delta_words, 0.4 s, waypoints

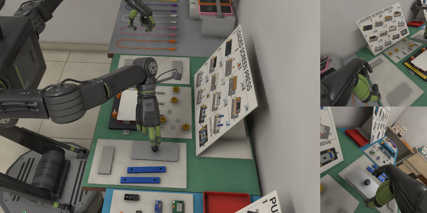R -16 857 690, 0 100 -1, 11 -1 -99, 76, tips 15 1 125, 24 92 126, 6 92 125, -10 40 66, -21 39 60. L -75 780 1168, -8 95 -31, -97 0 25, 22, tips 16 -21 106, 17 -73 107, 6 -43 74, -10 -40 66, -21 -39 60. Base. Camera 934, 1 73 69, 100 -1 0

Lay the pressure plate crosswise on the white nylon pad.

R right 12 down 27 near 25 tipnear 1 cw 11 open 1i500500500m500501500r500500500l499500499 L right 0 open 1t500501499i500499500m500500500r500500500l500500500 B500500500
